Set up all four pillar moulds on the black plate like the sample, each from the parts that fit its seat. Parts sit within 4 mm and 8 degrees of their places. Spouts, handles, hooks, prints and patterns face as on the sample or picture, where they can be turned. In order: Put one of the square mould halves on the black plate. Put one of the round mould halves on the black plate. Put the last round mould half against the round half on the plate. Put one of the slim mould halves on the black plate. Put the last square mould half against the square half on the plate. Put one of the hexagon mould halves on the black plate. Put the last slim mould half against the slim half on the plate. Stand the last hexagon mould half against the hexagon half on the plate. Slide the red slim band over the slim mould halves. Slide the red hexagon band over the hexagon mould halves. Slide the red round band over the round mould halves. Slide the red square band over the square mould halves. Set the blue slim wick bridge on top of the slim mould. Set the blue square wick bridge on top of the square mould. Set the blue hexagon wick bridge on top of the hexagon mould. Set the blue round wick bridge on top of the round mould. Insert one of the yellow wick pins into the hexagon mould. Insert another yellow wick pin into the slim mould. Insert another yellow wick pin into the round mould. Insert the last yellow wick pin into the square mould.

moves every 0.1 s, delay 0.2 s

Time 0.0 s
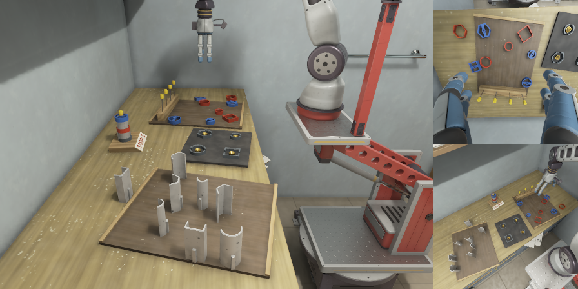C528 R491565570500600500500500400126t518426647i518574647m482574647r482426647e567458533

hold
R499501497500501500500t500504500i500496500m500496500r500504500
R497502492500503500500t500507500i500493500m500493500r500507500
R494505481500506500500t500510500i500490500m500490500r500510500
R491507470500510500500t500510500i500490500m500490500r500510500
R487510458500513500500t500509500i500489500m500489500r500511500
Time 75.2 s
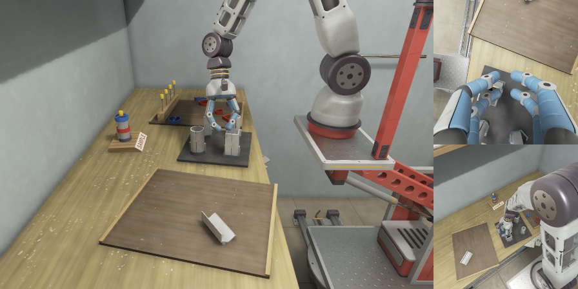C528 R509599459509591461402501481017t518484646i518516646m482516646r482483646e555462480

R487515443484492496500
R486516443485492495500
R486515443485492495500
R485515443485491495500
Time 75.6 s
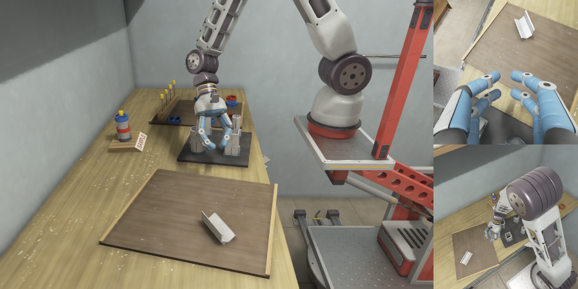C528 R504603436519581444405501468017t518484646i518516646m482516646r482483646e540471473

R485515443485492495500
R486515444486492494500
R487515447487492494500
R489513455489493494500
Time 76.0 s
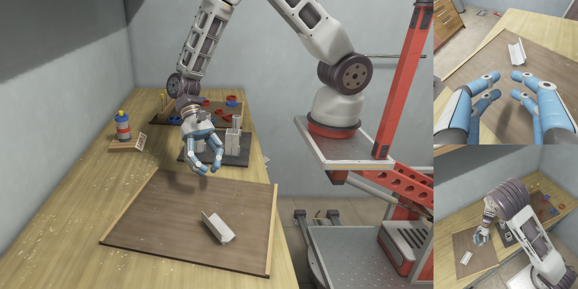C528 R498609413532567433410500457017t518484646i518516646m482516646r482483646e526485463

R491510464491495495500
R494507476494497497500
R496505485496499498500
R499502493
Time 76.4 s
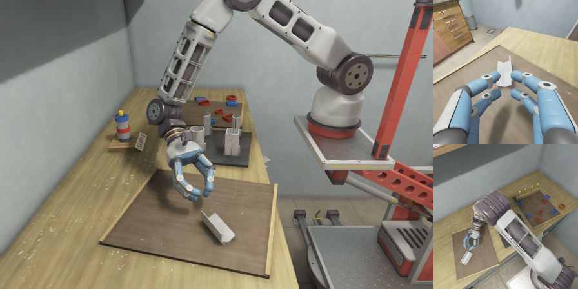C528 R494613394544553428415500448017t518484646i518516646m482516646r482483646e517500453

R500501497
R500500500500500500500
hold
hold
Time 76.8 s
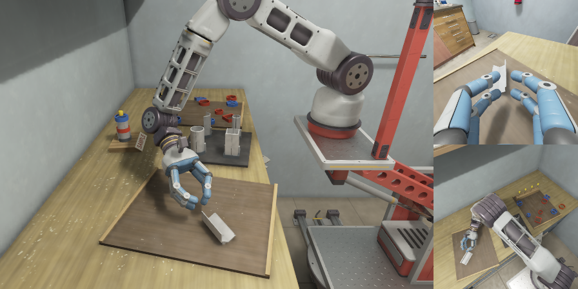C528 R493614390546550426415500447017t518484646i518516646m482516646r482483646e515504451

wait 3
R500499499
R501498499
R502499497
R504502495
R505506492
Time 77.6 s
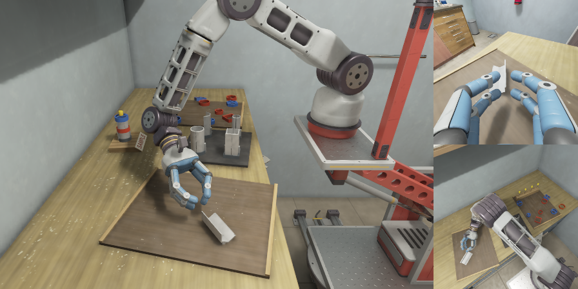C528 R493614389546550426415500447017t518484646i518516646m482516646r482483646e515504451

R506507491
R505506492
R504504494
R502502497
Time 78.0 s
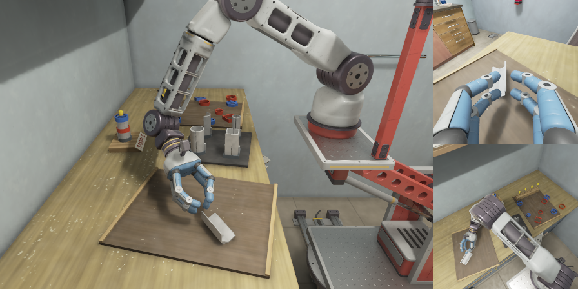C528 R495616387546550426415500447017t518484646i518516646m482516646r482483646e515505448

hold
hold
hold
hold
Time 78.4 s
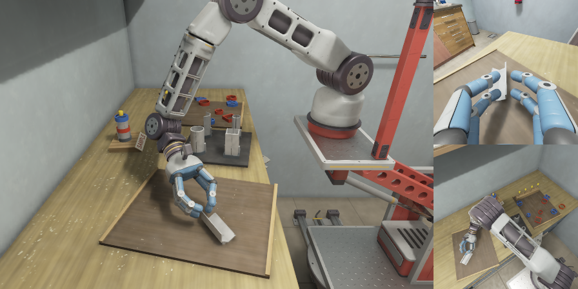C528 R496617385546550426415500447017t518484646i518516646m482516646r482483646e515505447

R500500499
hold
R501501497
R502502497
R502502497
R502502498
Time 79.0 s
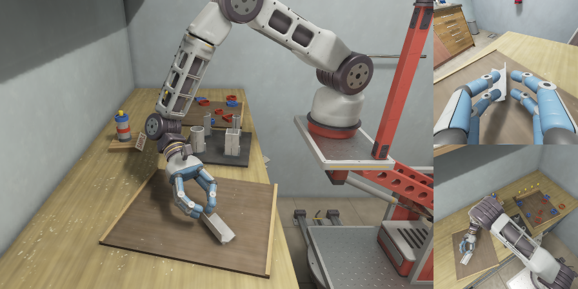C528 R496617385546550426415500447017t518484646i518516646m482516646r482483646e515505447

R501502497
hold
hold
hold
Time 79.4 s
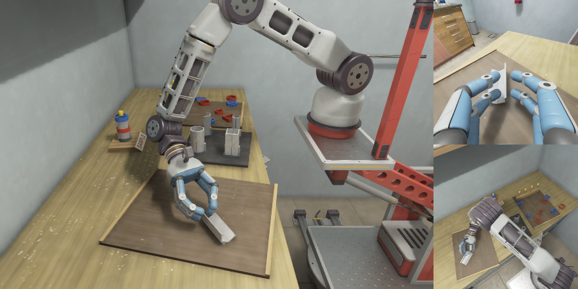C528 R497618383546550426415500447017t518484646i518516646m482516646r482483646e516506446

Rt500501500i500499500m500499500r500501500
R501499500t500504500i500496500m500496500r500505500
Rt500504500
Rt500504500i500496500m500496500r500505500
Rt500504500i500496500m500496500r500505500
Rt500504500i500496500m500496500r500505500
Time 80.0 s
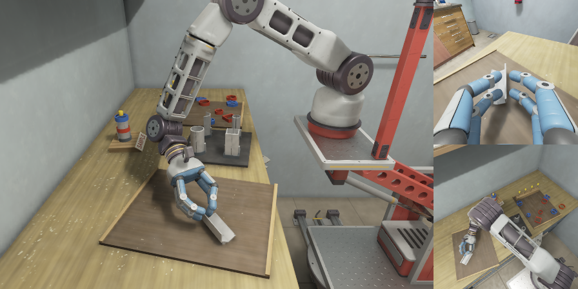C528 R497618383546550426415500447010t518487646i518513646m482513646r482487647e516506446

Rt500504500i500496500m500496500r500505500
Rt500504500i500496500m500496500r500505500
Rt500504500i500496500m500495500r500504500
Rt500504500i500496500m500501500r500500499
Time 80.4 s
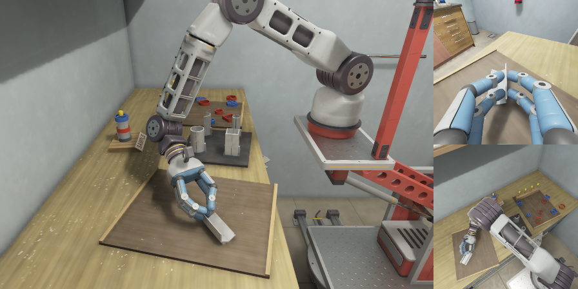C528 R497618383546550426415500447002t518492646i518509646m482509647r482492647e516506446

Rt500501499i500497499m500496498r500505498
R500500500t500506496i500490495m500488494r500513494
Rt500502498i500496497m500494497r500507497
Rt500502499i500497498m500495498
Rr500505498
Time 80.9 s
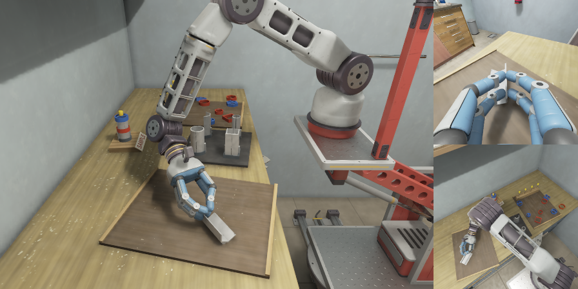C528 R497618383546550426415500447000t518494646i518507646m482509646r482493647e516506446

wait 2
R500496500
R500492500
R500486500
R500484500
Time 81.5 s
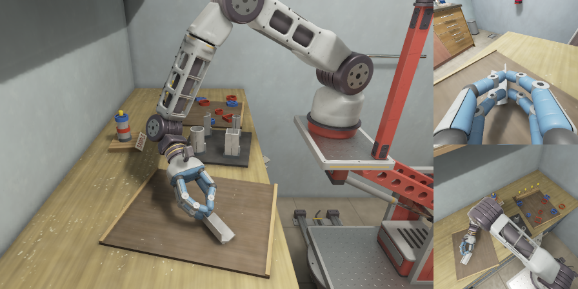C528 R497617383546550426415500447000t518494646i518507646m482509646r482493647e516505446

R500485500
R500489500
R500494501502500502500
R500496501505500503500
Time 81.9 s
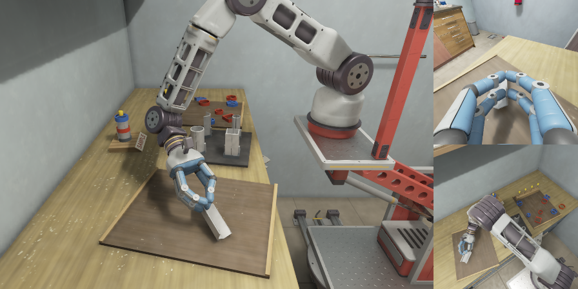C528 R497611383546550426415500447000t518494646i518507646m482509646r482493647e518501447

R501496501510500506500
R501495502514500508500
R501493502516500510500
R500494503517500510500
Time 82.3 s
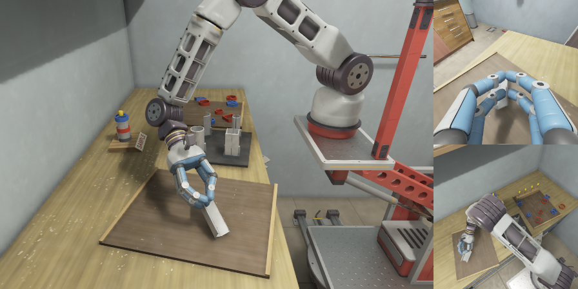C528 R497609384543559431415500447000t518494646i518507646m482509646r482493647e521497447

R501494502517500511500
R500494502517500511500
R501494502517500510500
R500494502517500510500
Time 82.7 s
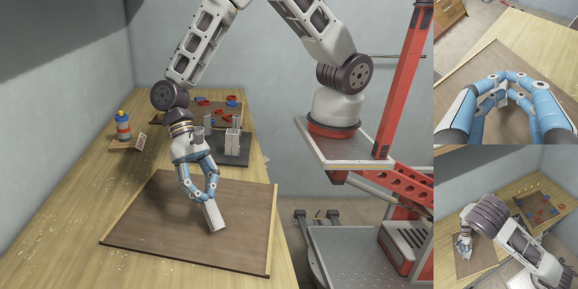C528 R497608385533579447415500447000t518494646i518507646m482509646r482493647e531486444

R500494502517500511500
R501494502517500511500
R501496502517500510500
R501496502517500510500
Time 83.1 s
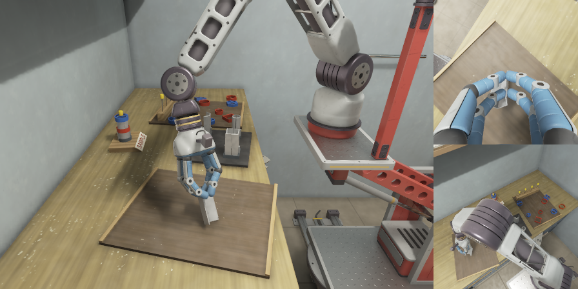C528 R497606387520592467415500447000t518494646i518507646m482509646r482493647e540480441

R500498502517500511500
R501498502517500511500
R500500502517500511500
R501501502517500510500
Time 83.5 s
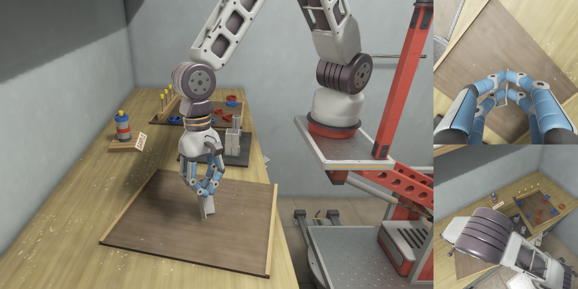C528 R497604388506599490415500447000t518494646i518507646m482509646r482493647e547476436

R500502502517500510500
R500503502517500511500
R500504502517500511500
R501504502517501511500
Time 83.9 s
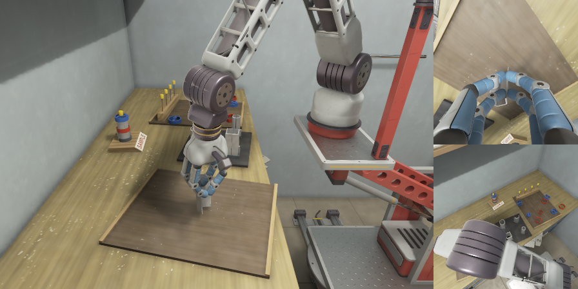C528 R497605390492599513415500447000t518494646i518507646m482509646r482493647e551477430

R501504502516501510500
R501503501514500509500
R500503501511500507500
R500502500507500505500
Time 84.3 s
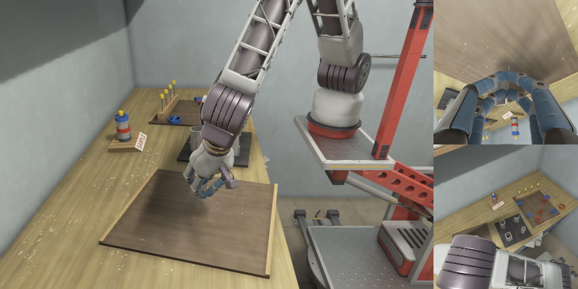C528 R497606391479592534415500447000t518494646i518507646m482509646r482493647e554481421

hold
hold
hold
hold
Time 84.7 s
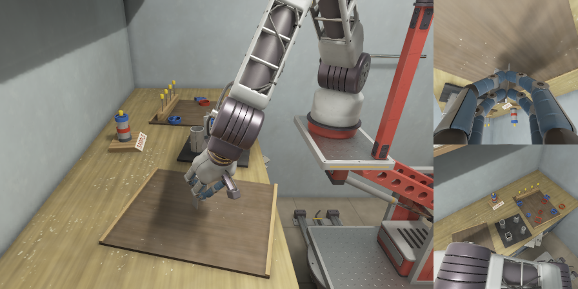C528 R496607392473587542415499447000t518494646i518507646m482509646r482493647e555484417

hold
hold
hold
hold
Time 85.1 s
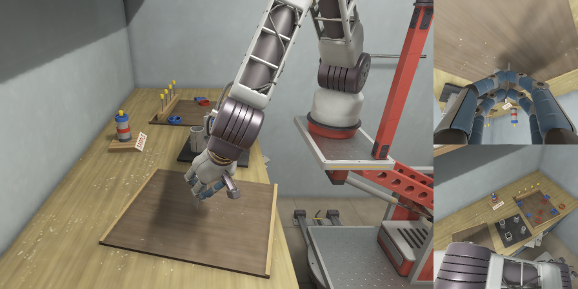C528 R496607392474587542415499447000t518494646i518507646m482509646r482493647e555484417

hold
R500500501501500500500
hold
hold
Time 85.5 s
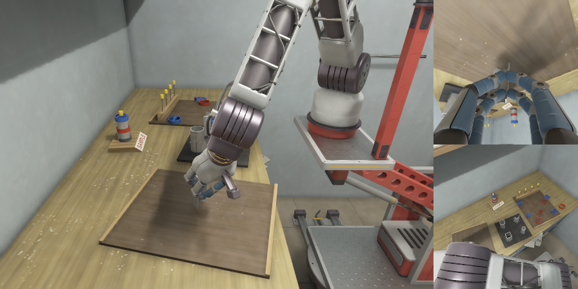C528 R496607392474587542415499447000t518494646i518507646m482509646r482493647e555484417

hold
hold
hold
hold
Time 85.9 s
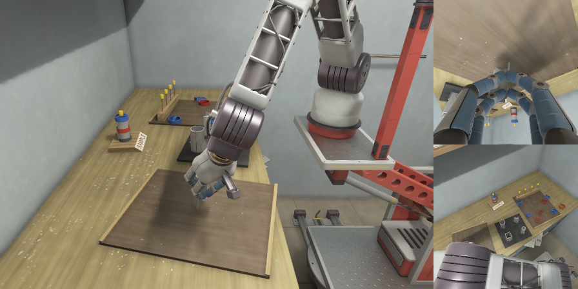C528 R496607392474587542415500447000t518494646i518507646m482509646r482493647e555484416

hold
R500502500501500499500
R500503500503500498500
R500505500504500496500
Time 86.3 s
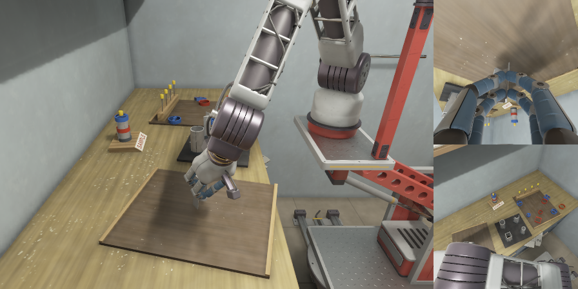C528 R496607392474587542415500447000t518494646i518507646m482509646r482493647e555484416

R500506500505500496500
R500506500504500496500
R500505500504500497500
R500503500
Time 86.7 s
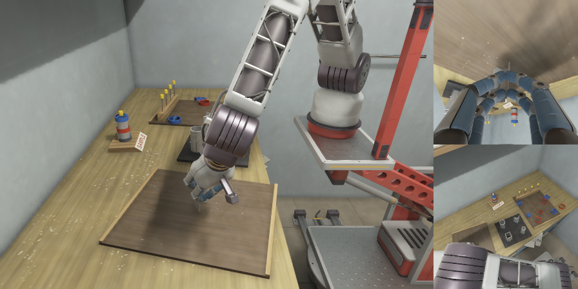C528 R496609392478585547415507447000t518494646i518507646m482509646r482493647e553487414

R500503500501500499500
R500503500
R500504500
R500504500
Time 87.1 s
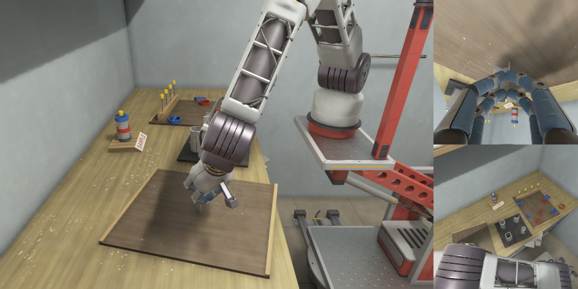C528 R497611392480585549416511448000t518494646i518507646m482509646r482493647e552490413

R500504500
R500504500
R500499500
hold
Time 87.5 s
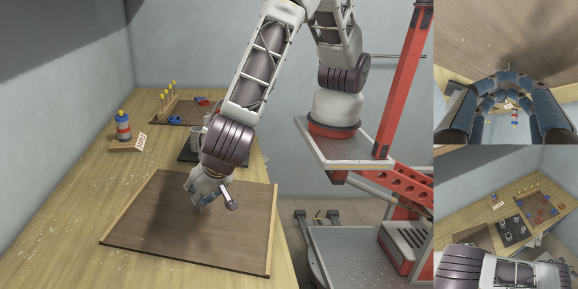C528 R497612392480585549416511448000t518494646i518507646m482509646r482494647e551491412

R500499501
hold
hold
hold
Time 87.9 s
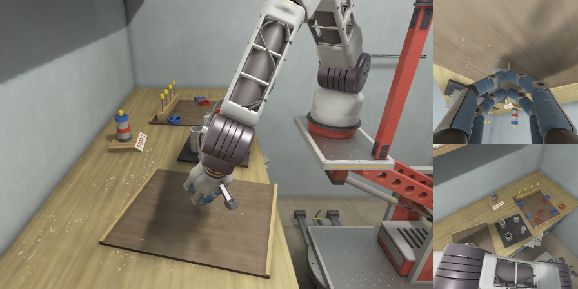C528 R497612392480585549416511448000t518494646i518507646m482509646r482493647e551491412

hold
Rt500501499i500498499r500505498
R500499500t500497500i500502500m500500499r500499499
Rt500492501i500507501m500505500r500493500
Rt500490501i500509501m500508500r500491500
Rr500491500
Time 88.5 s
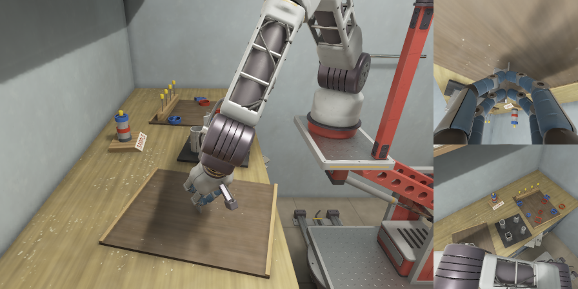C528 R497612392480585549416511448000t518493646i518507646m482509646r482493647e551491412

Rr500495500
Rt500499500
R500499500
R501496498
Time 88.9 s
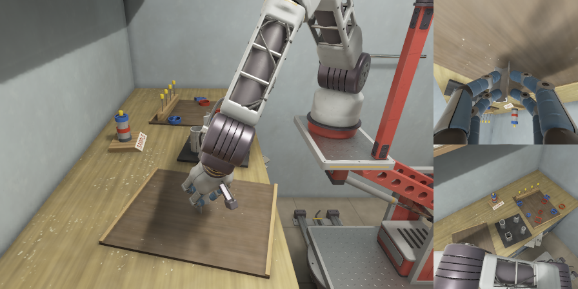C528 R497611392480585549416511448016t518483647i518516647m482516646r482484646e551490413

R502491495
R503485492
R504481491
R504482491
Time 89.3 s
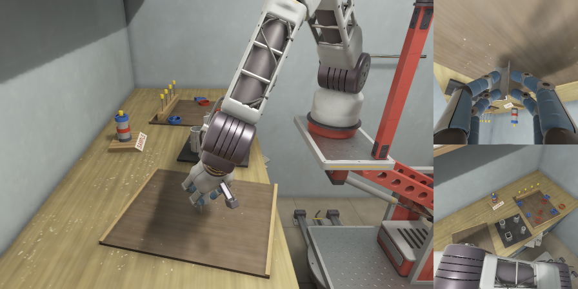C528 R497610391480585549416511447017t518483647i518516647m482517646r482484647e552490413

R503487494
R501494497
R500498499
hold
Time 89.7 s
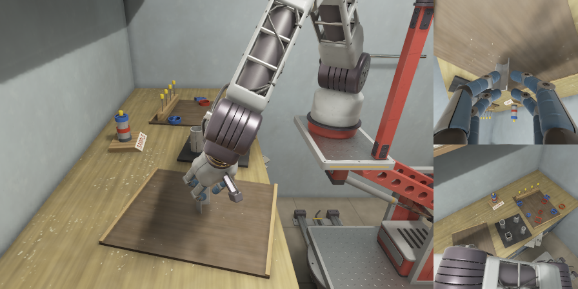C528 R498603388480585549416510448017t518483647i518516647m482517646r482484647e555487413

hold
hold
hold
R500500499
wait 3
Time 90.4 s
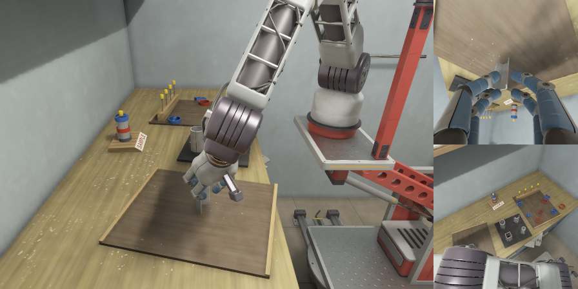C528 R498603388480585549416511448017t518483647i518516647m482517646r482484647e555487413

R499499502499502500500t500499500i500501500m500501500r500499500
R499499504497506499500
R498498507495511498500
R497498509493514498500
R496497512491517498500
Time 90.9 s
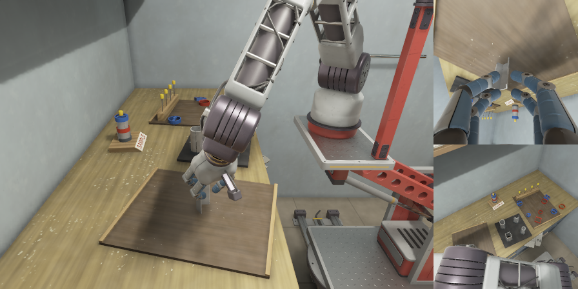C528 R498602388482586549414510450018t518483647i518517647m482517646r482483647e554487414

R497497512490518498500
R497497512490518499500
R497497512490518499500
R497497512490518500500
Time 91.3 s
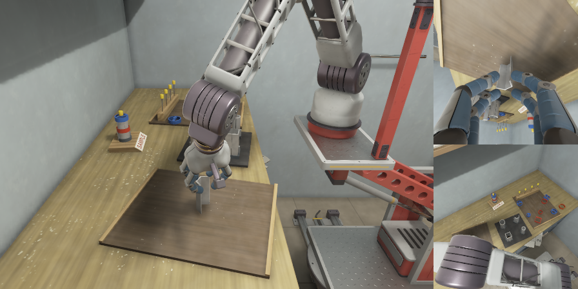C528 R497602392494591541405508469019t518482647i518517647m482518646r482483647e551484420

R497499512491518500500
R498499512491518501500
R497501513491518502500
R498501513491518503500
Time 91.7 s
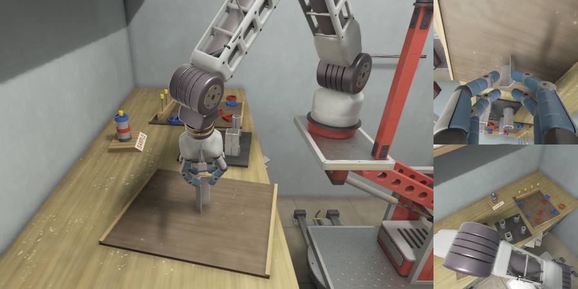C528 R497601396504596529400506493019t518482647i518517647m482518646r482483647e549480427

R498501512491518503500
R498501512491517504500
R498501512491517504500
R499501512492517504500
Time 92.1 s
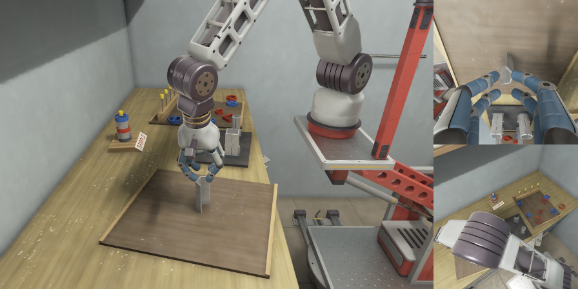C528 R496601401506599515402503518019t518482647i518517647m482518646r482483647e548476435

R499500510493515504500
R499500507495511504500
R499500504497507503500
hold
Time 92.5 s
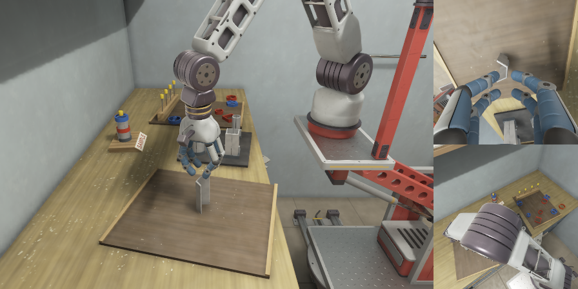C528 R495601405502600503408501540019t518482647i518517647m482518646r482483647e550472441

R500501501499501500500
hold
hold
hold
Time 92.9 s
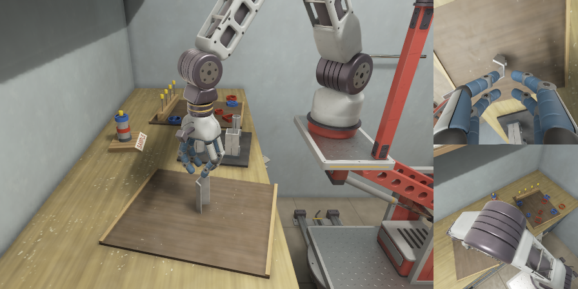C528 R495601406500600500411500546019t518482647i518517647m482518646r482483647e551471443

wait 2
R501507498500499500500t500504500i500496500m500497500r500503500
R501514497t500505500i500494500m500495500r500505500
R501516497t500505500
R500512499500499500500t500505500i500494500m500495500r500505500
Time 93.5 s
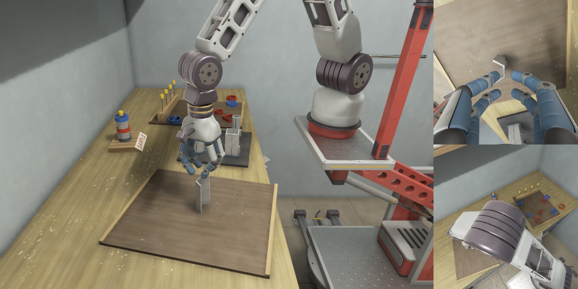C528 R495603406500600499411500545016t518484647i518516647m482517646r482484647e550471442

R500507500t500505500i500494500m500495500r500505500
Rt500505500i500494500m500495500r500505500
Rt500505500i500494500m500495500r500505500
R500500500t500501500i500499499m500495500r500505500
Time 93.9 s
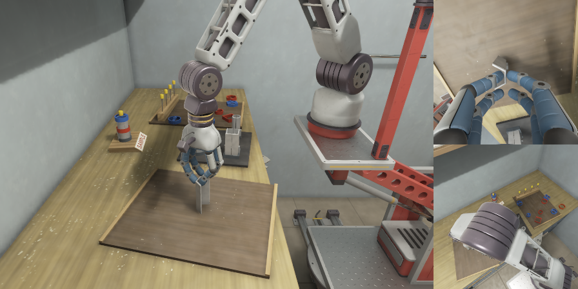C528 R495608405500600499410500544003t518490647i518509647m482511647r482490647e548474440

Rm500495500r500504500
Rt500508496i500488494m500492496r500508496
Rt500514493i500479490m500484491r500517491
Rt500518491i500473486m500478486r500523486
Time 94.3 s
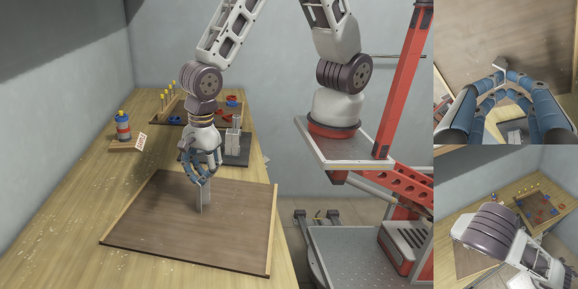C528 R495608405500600499410500544001t518491647i518508647m482507647r482493647e548474440

Rt500518491
hold
hold
R500495502
